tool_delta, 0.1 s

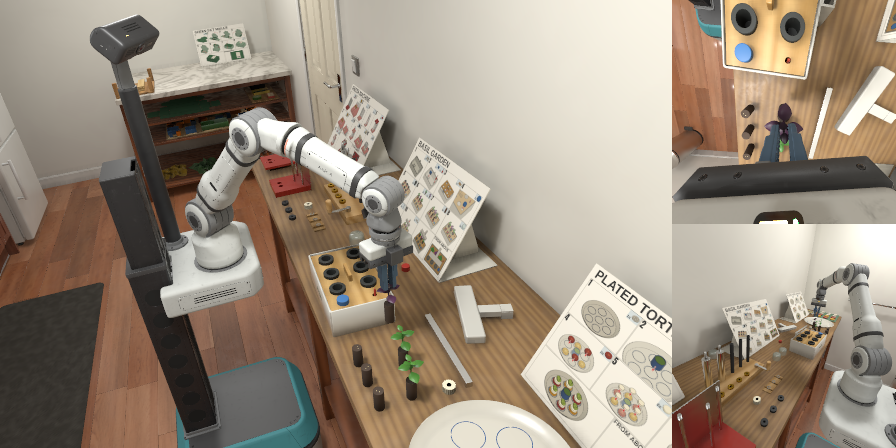R 50 728 939, 0 100 0, 89 0 46, 11. Base. Camera 920, -5 51 86, 100 10 0

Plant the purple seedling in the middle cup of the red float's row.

R537507465500500502496
